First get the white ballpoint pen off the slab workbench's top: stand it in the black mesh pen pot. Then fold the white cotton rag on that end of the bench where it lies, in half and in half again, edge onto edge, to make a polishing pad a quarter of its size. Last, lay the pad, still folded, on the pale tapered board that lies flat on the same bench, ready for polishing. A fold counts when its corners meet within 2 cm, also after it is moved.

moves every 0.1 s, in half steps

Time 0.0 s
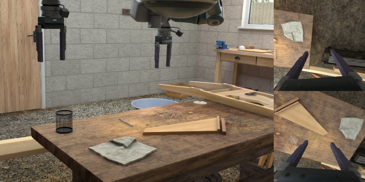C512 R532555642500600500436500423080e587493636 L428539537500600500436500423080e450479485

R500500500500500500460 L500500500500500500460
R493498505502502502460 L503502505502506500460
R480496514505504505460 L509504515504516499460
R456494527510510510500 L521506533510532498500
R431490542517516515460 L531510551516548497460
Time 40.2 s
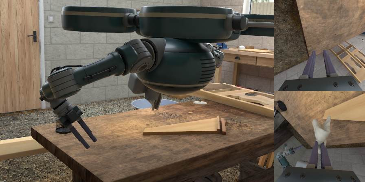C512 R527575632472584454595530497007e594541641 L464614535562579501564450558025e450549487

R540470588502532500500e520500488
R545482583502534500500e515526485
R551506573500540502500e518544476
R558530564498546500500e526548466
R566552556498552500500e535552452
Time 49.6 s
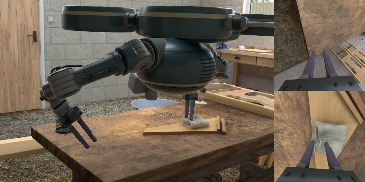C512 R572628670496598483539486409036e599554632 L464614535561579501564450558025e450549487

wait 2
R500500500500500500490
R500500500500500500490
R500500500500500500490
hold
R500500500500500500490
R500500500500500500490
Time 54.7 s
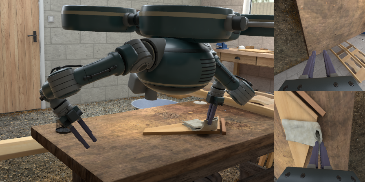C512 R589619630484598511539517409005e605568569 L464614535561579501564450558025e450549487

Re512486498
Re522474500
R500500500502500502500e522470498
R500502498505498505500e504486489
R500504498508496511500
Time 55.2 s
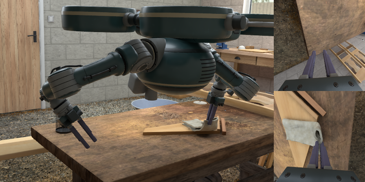C512 R589620630482597513539520410005e609563568 L464614535561579501564450558025e450549487

R501506496514496518500e469514466
R503508493519494525500e455522458
R502512489526490529500e448520455
R504512487531488533500e458510462
R505512485533488534500e472502471
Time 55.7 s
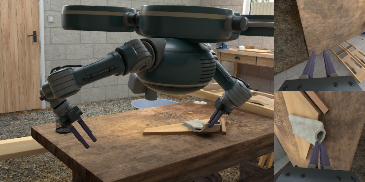C512 R590622628459587529538544419005e598567558 L463614535561579501564450558025e450549487

R505512485535488534500e488494482
R505510485534488528500
R505508487527490521500
R503504493519492514500
R501502496512496508500
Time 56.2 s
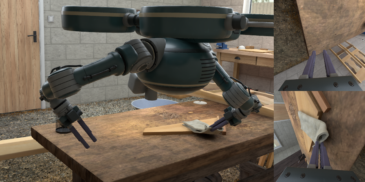C512 R591624625438565544530572437005e596568556 L464614535561579501564450558025e450549487

R500500498505498503500
hold
hold
hold
R497496505497500496500
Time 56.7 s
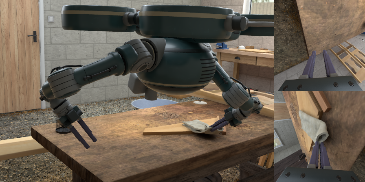C512 R591624624437563545530573439005e596568557 L464614535561579501564450558025e450549487

R496488509491502494500
R493480516483502487500e508492498
R489472525476502482500e512498510
R484466534469504476500e518506527
R482466540464506473500e529514551
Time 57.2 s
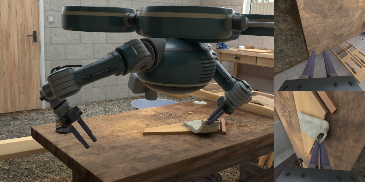C512 R588617631450581530539552424004e599567559 L464614535561579501564450558025e450549487

R479470547465506468500e542512577
R478474551465504466500
R478484551465504466500
R476492554467502466500
R477502556467500468500
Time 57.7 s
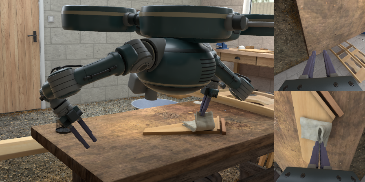C512 R582613645479598502548512413004e611568588 L464614535561579501564450558025e450549487

R477510556467498468500e506460652
R478520551468496472500e495440646
R479528549471496475500e473442632
R482534542476498480500
R483536536481498486500
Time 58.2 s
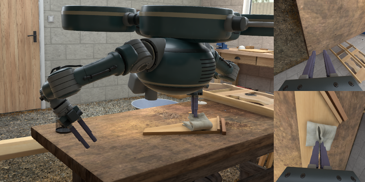C512 R577619656502597476549478415004e606556624 L464614535561579501564450558025e450549487

R489532527489500494500
R494526520495500497500
R496522511
R495514505
hold
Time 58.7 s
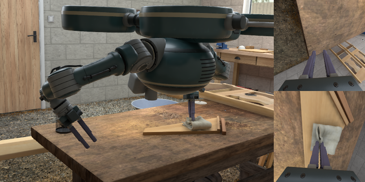C512 R575625661506595471548472417004e599555632 L464614535561579501564450558025e450549487

R500502500
hold
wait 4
R498500498
R495500497
R493500495
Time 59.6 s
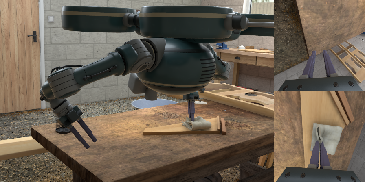C512 R575626661506595471548472417004e599556632 L464614535561579501564450558025e450549487

R491500496
R491500496
R493500497
hold
R500500498
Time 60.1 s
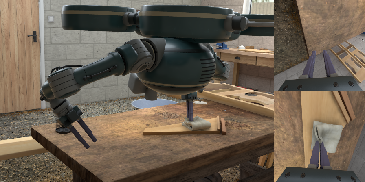C512 R573626660506595471548472417004e598556632 L464614535561579501564450558025e450549487

hold
hold
hold
R500500500500500500520
hold
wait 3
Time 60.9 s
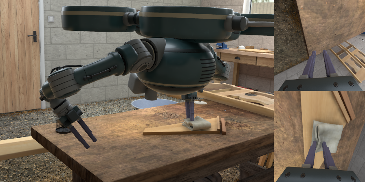C512 R573626660505596471548472417024e598556632 L464614535561579501564450558025e450549487

hold
R500498500
R500492502
R499484504
R497470505
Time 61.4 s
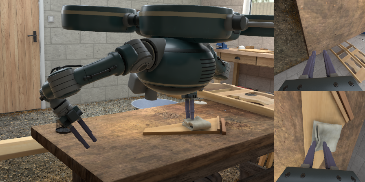C512 R573623661505596471548472417024e599555632 L464614535561579501564450558025e450549487

R491456504
R482442500e505464515
R473434497e504446522
R468434492e500448520
R467442488498500500500e497462515
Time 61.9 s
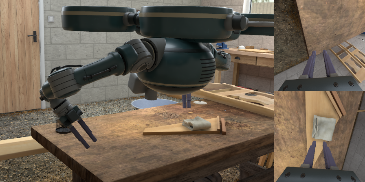C512 R566607660506596471548472417024e600545636 L464614535561579501564450558025e450549487

R476458491e496474511
R485474495e499478506
R493488497e497492505
Re498496502
R500500498
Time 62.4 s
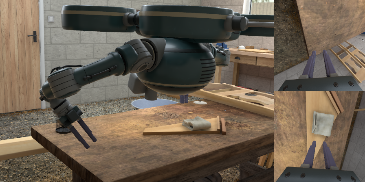C512 R563602659506595470548471417024e599541638 L464614535561579501564450558025e450549487

hold
hold
hold
hold
hold
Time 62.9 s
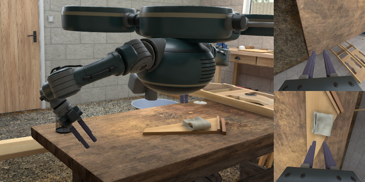C512 R563602659506595470548471417024e599541638 L464614535561579501564450558025e450549487

hold
hold
hold
hold
hold
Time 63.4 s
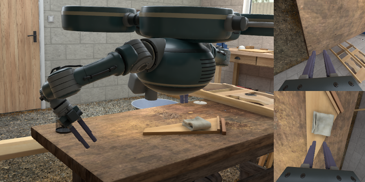C512 R563602659506595470548471417024e599541638 L464614535561579501564450558025e450549487

done
